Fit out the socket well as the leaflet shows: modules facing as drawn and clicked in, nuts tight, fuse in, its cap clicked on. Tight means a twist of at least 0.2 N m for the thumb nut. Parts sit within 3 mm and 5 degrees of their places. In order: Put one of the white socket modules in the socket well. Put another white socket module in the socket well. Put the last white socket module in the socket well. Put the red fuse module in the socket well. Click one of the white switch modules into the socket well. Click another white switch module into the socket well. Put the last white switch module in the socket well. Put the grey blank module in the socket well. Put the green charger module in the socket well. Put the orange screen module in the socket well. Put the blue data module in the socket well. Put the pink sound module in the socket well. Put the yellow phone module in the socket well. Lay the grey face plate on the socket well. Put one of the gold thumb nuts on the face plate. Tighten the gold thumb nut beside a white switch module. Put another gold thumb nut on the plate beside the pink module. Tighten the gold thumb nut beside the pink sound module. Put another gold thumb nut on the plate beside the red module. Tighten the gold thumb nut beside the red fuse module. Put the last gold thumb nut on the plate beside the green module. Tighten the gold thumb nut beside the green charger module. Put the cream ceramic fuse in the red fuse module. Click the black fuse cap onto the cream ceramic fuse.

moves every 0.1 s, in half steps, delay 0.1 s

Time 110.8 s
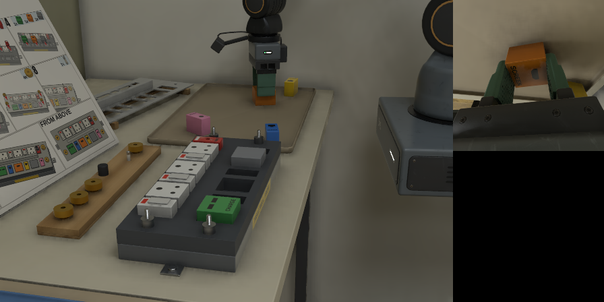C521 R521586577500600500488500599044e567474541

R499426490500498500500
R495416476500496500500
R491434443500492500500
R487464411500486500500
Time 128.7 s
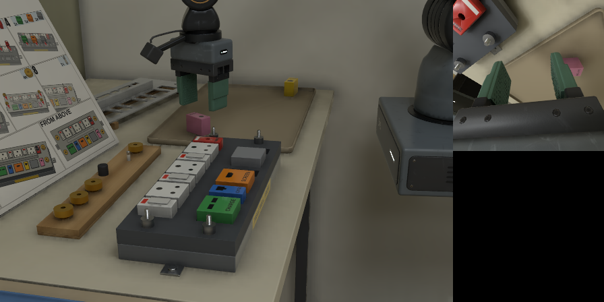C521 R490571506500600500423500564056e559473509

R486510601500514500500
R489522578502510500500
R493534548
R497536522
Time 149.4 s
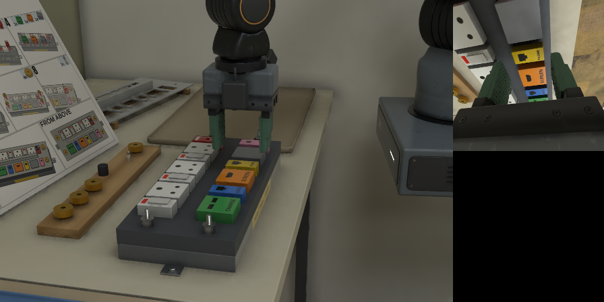C521 R506570453500600500597500477056e565473489

R500486502
R500500500500500500500
hold
hold
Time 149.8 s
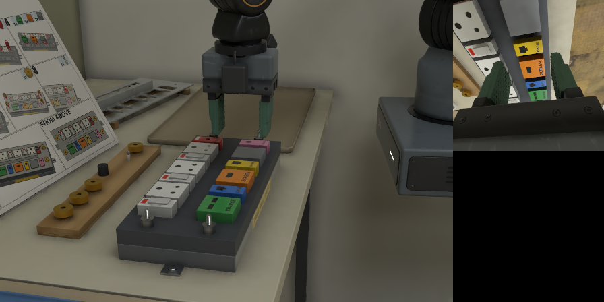C521 R506567453500600500597500477056e567472491

B502500499
B511500494
B526500487
B539499480
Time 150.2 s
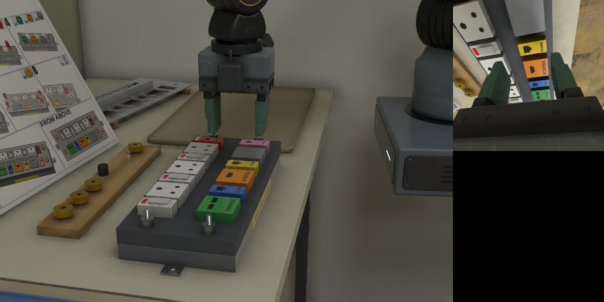C521 R503566455500600500597500476056e565472491

B543499478
R498500502 B535499482
R502498500 B521500491
hold
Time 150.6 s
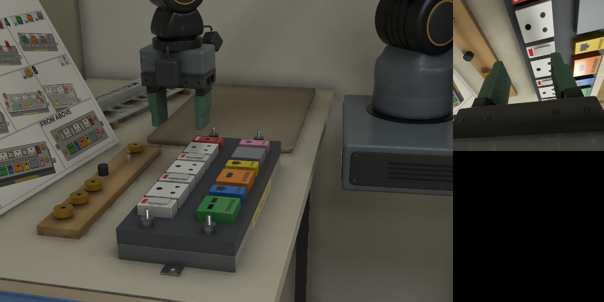C521 R482567464500600500596500471056e548472496

hold
hold
hold
R493500522
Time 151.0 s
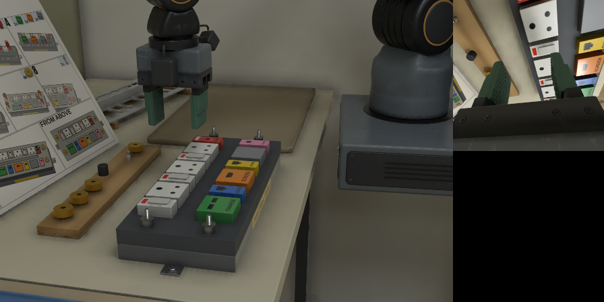C521 R482567464500600500596500471056e546472497

R485500545
R476500571
R471500588500502500500
R466498600500504500500
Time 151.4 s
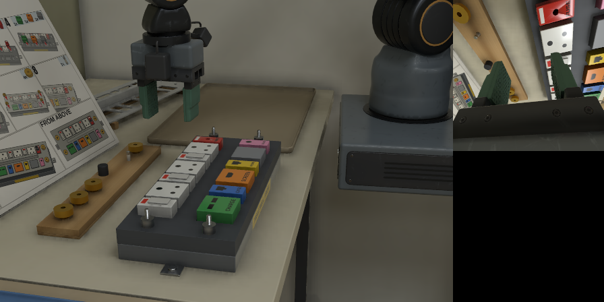C521 R478567475500600500596500471056e545471500

R466498604500504502500
R466500602500504502500
R466500602502506500470
R464500604502506500500
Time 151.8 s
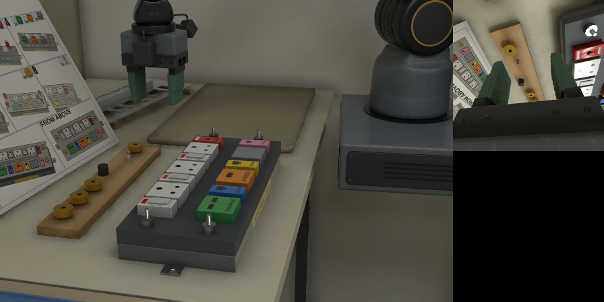C521 R471567497500600499595500467056e542471509

R464500604500504500500
R466500602500504500500
R466502602502506500500
R466500602502506500500
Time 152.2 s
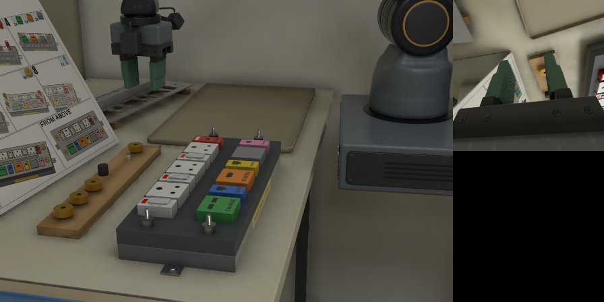C521 R463567520500600499593500464037e537474517

R466500602500504500500
R466500602500504500500
R464500602502506500500
R464500602502506502500
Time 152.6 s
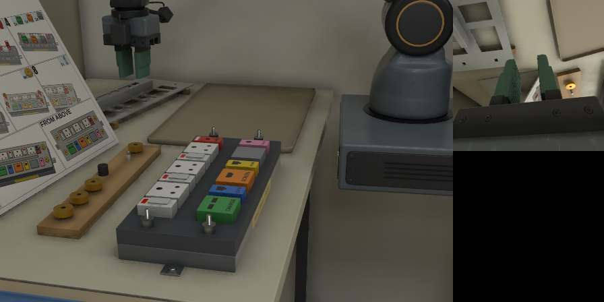C521 R456567542500600500592499460026e531480526

R466502602500504502500
R466500602500504500500
R466504600502504500500
R469524590502504500500
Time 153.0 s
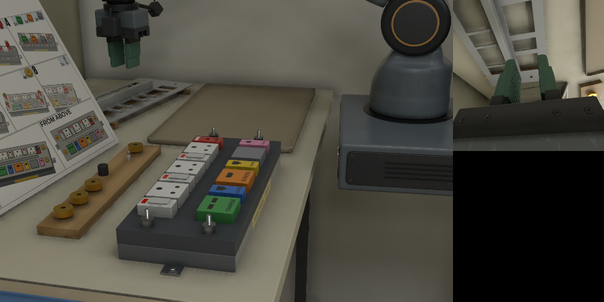C521 R448566564500600500590500457026e525489536

R475546575
R485556543
R495552514
R498538500
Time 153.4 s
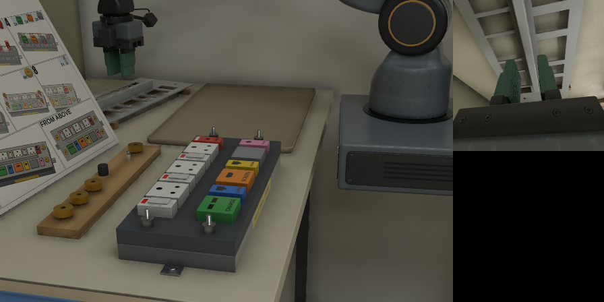C521 R444576577501600500590499456026e519503544

R498526500
R500514498
R500504498
hold
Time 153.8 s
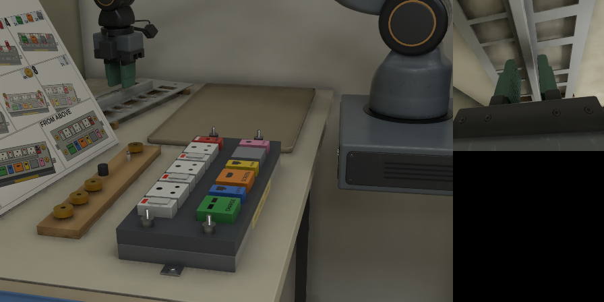C521 R443581577500600500590500456026e517506545

hold
R502516502500502500500
R504528502
R502532502
R500524502
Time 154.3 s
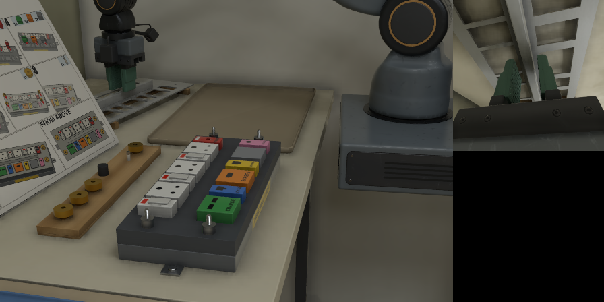C521 R444584578500600500589500455026e517507545

R500514500
hold
hold
R500498500500500502474
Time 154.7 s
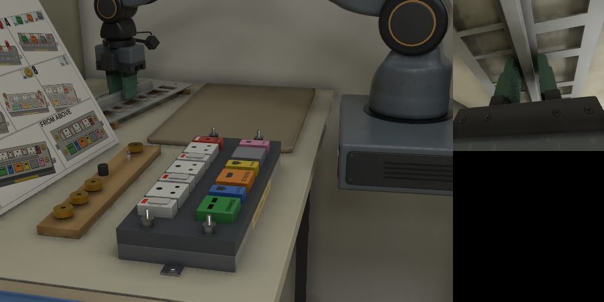C521 R444587578500600500589500455026e516508546

hold
hold
hold
hold
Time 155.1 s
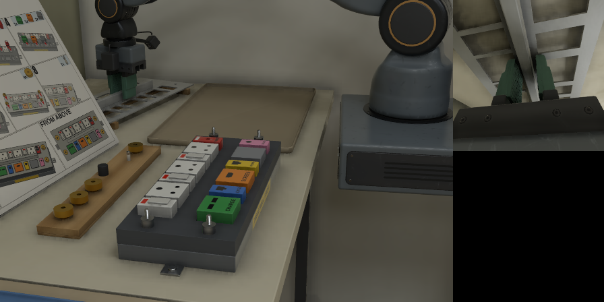C521 R444587578499600500589501455018e517508546

hold
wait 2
R500484500
R500464500
R504438500500500500500
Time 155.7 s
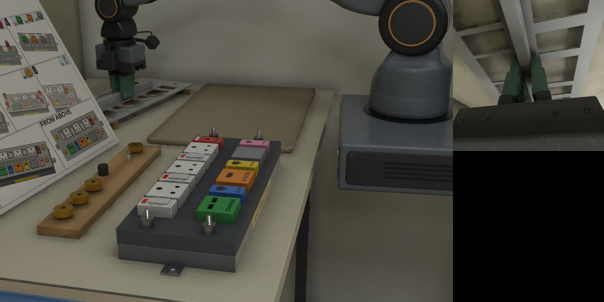C521 R444586578500600500589500455011e517507545

R512424497
R539432486500496500500
R568450476500490500500
R586472471500488498500
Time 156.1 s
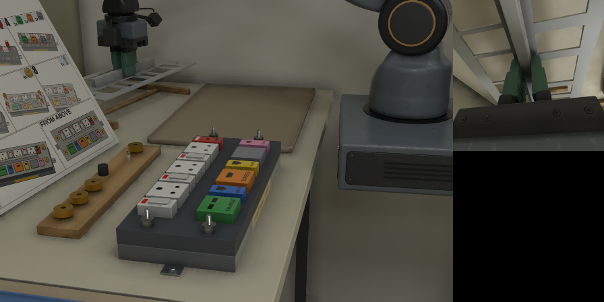C521 R447573577499600500590501456011e522497544

R590488467498486498500
R588498461498486500500
R587498453500486500500
R578498441500484498500
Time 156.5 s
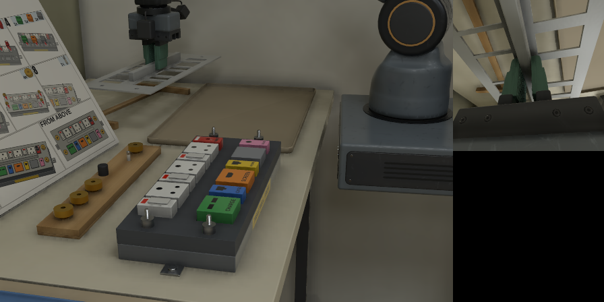C521 R466570569499600500594501466011e535480539

R566498430500484498500
R553498417500488498500
R541498410
R528498405498498500500
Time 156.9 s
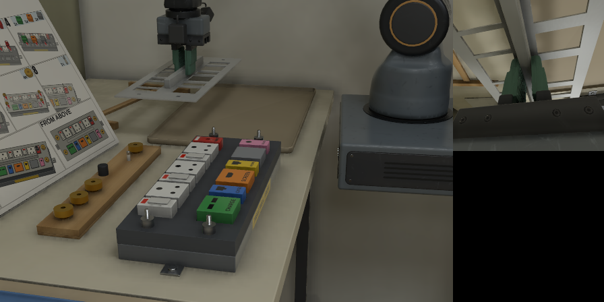C521 R481569555500600500597500476011e546470531

R520498403498498500500
R514498403
R510498400
R508498400
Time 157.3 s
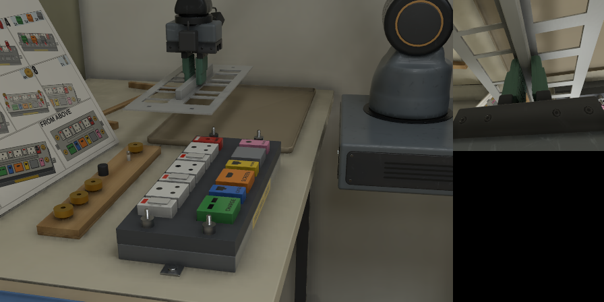C521 R486569534500600500597500477011e551466522

R508498400500500500500
R508498400
R506498400
R508498400
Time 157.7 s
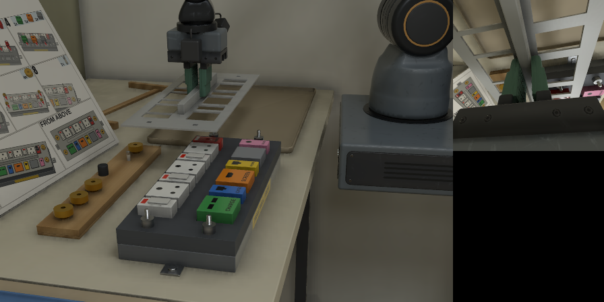C521 R489569513500600501597500477011e554465515

R508498400
R508498400
R506498398
R506498398
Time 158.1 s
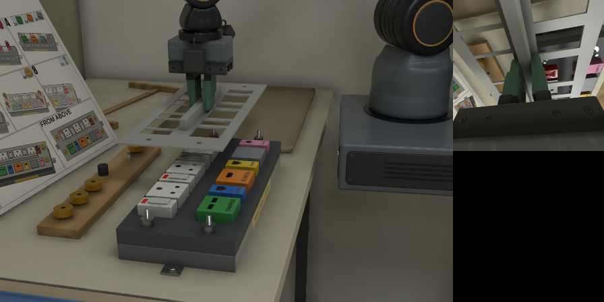C521 R491569492500600500597500477011e554465509

R508498400
R508498400
R506498400
R506500404
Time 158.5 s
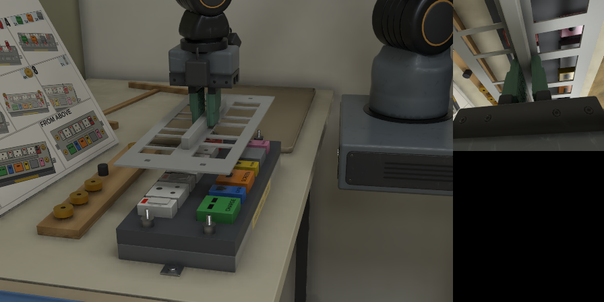C521 R493569471500600500597501477011e553467501

R507500414
R506504432
R503508452
R500514470
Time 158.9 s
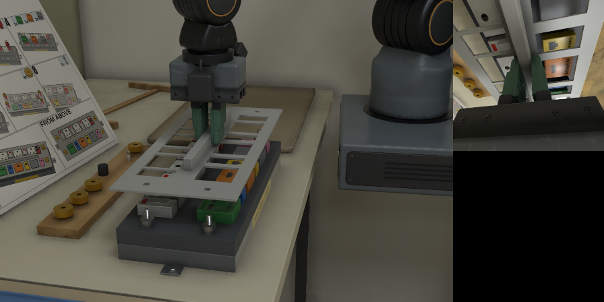C521 R495570453499600500597501477011e551470493

R499514484
R500510494
R500502498500500500500
hold
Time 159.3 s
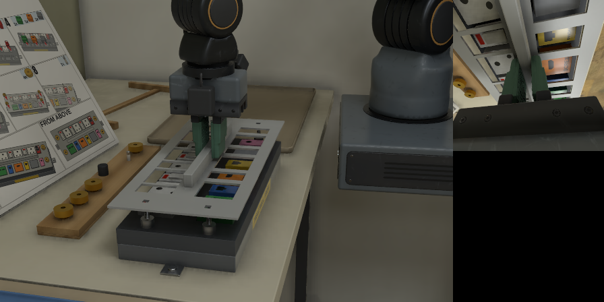C521 R495573449500600500597500477011e549472490

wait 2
R502500498
R502502498
R500504498
R500506500
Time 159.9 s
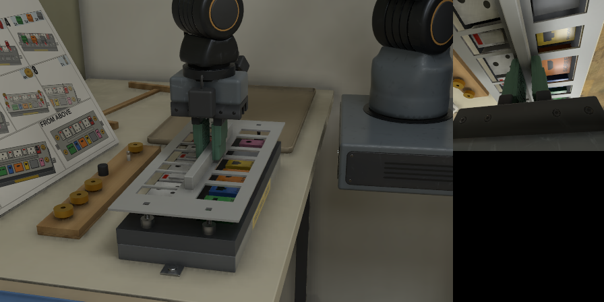C521 R495574448500600500597500477011e549473490

R500506500
R500506502
R500506500500500502500
R500506500
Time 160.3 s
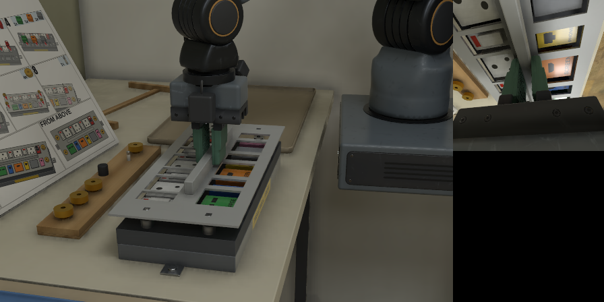C521 R495575448500600500597500477011e548473489

R502506500
R502508502
R500508500
R500504500
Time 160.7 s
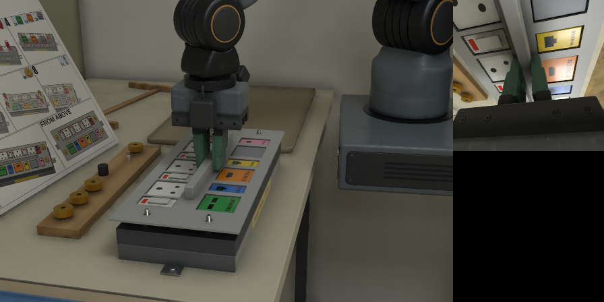C521 R495577448499600500597501477011e547474489

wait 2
R500502502500500500510
R500502500500500500508
R500500500
R500496500
R496478500
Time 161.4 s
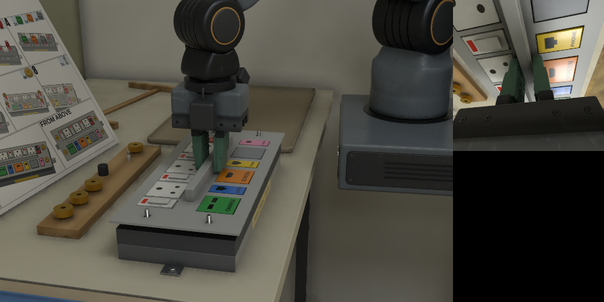C521 R495578448499600500597501478019e547474488

R488462499500496498500
R460466498500468498500
R432482494500436500500
R428496492500412500500
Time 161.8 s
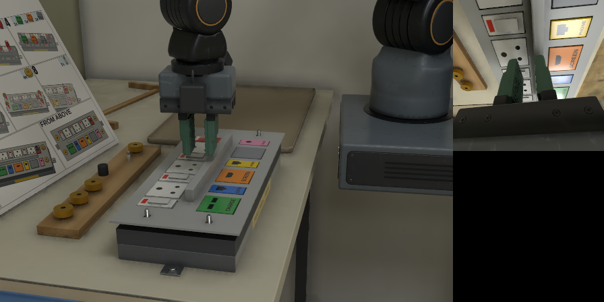C521 R489571448500600500600500494019e547474489

R440500492500398500518
R446500495500392500500
R448500495500392500500
R448500495498392502500
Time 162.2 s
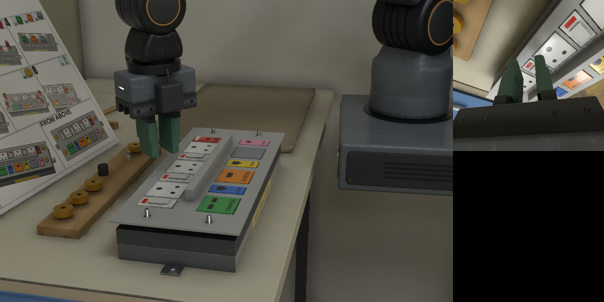C521 R476571446500600500577500564019e539480487

R448500495498392502500
R448500495500390500500
R448500495500392500500
R448500495498390502500
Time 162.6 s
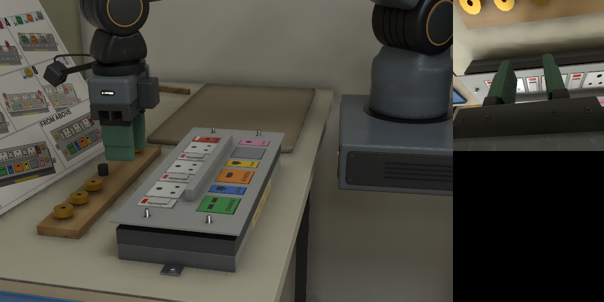C521 R465571445500600500506500600037e532487485

R448504495498392502500
R448514495500392500500
R452526495500398500500
R466538496500426502500
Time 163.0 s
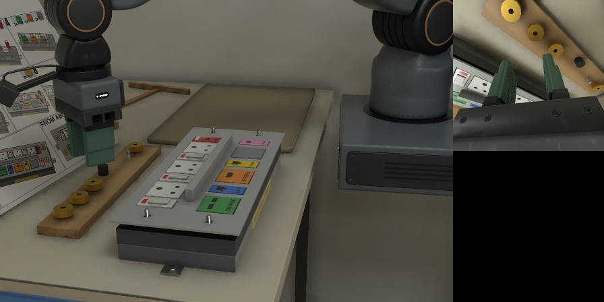C521 R453573444501600500432500574037e525497483

R482546497500458502500
R494540500500482500500
R498528500
R500512500
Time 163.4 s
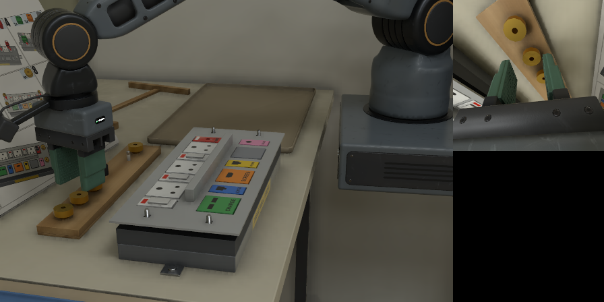C521 R450582443500600500414500552037e521506482

hold
R500500500
hold
R500502500
R496510502
R494520504
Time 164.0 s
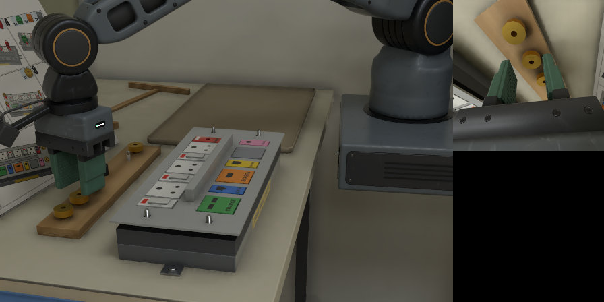C521 R450583443500600500415500552037e520507482

R494522504
R498516502
R500510500
R500504500
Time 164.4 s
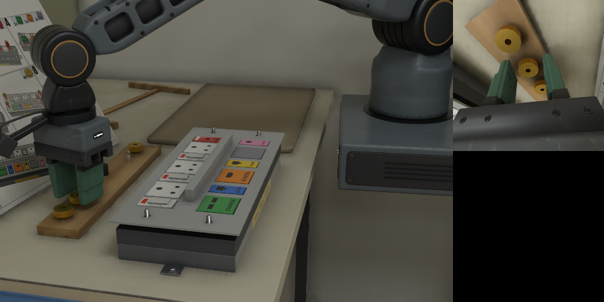C521 R449587444500600500415500552037e519509482

hold
R500498500500500502462
hold
R500500500
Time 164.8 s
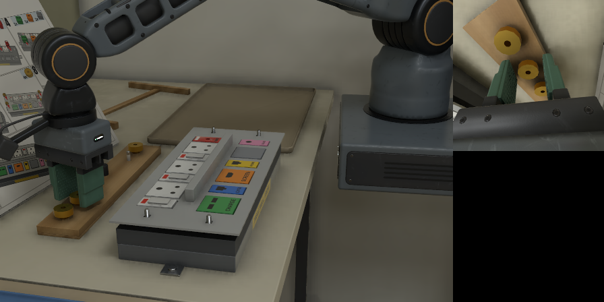C521 R449587444500600500415500552037e519509481

hold
hold
hold
hold
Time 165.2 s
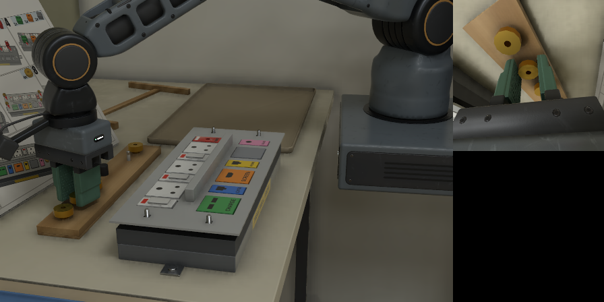C521 R449587444499600500415499552025e519509481

hold
R500480500
R502456500500494500500
R504434498500466500500
R506428492500434500500
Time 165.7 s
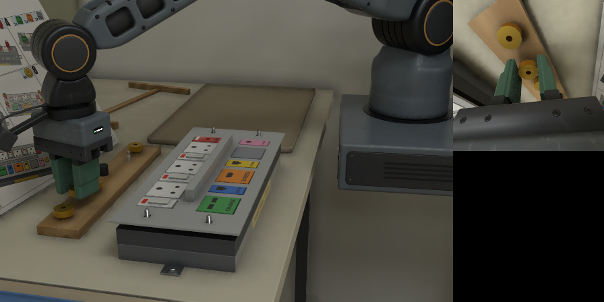C521 R449583444499600500414499551025e520507482

R513442483500410500500
R524464473500400498500
R532484466500398498500
R534494462500398500500
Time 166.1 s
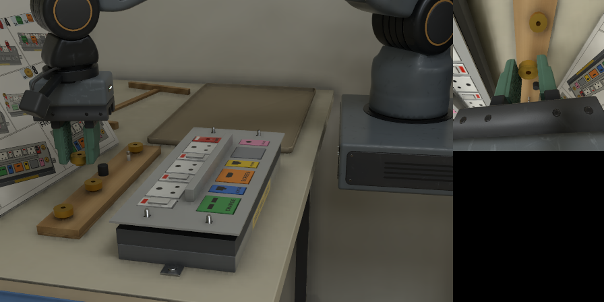C521 R452571440500600500400500492025e523502481

R534498460498396500500
R534500462498396500500
R534500462498396500500
R534498460500396500500
